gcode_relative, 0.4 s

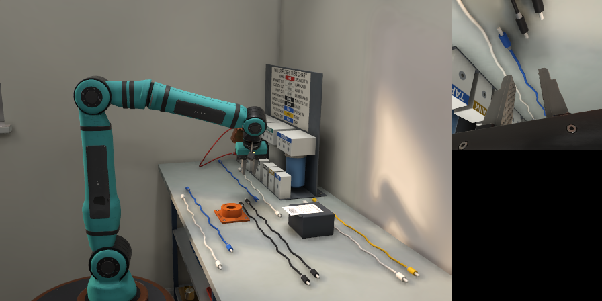R 585 -22 130, 7 39 -92, -99 16 0, 29. Camera -33 -1621 623, 30 92 -24, 95 -31 0

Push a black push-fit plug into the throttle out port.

G91 G1 X-2.9 Y-19.3 Z-35.1 A-0.2 B0.3 C2.1 S29.4
